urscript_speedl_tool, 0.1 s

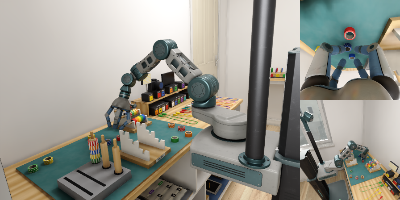R -218 415 1059, -33 88 -33, 6 -33 -94, 42, tips 0 -31 157, 30 0 157, 0 30 157, -30 0 158. Base. Camera 1294, -2 26 97, 100 7 0

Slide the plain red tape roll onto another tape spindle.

speedl(in_tool([0.045, -0.046, 0.114, 0.00, 0.00, 0.00]), a=5)
rq_move(144)
set_thumb([0.000, 0.000, 0.000])
set_index([0.000, 0.000, 0.000])
set_middle([0.000, 0.000, 0.000])
set_ring([0.000, 0.000, 0.000])
set_base([0.000, 0.000, 0.00])
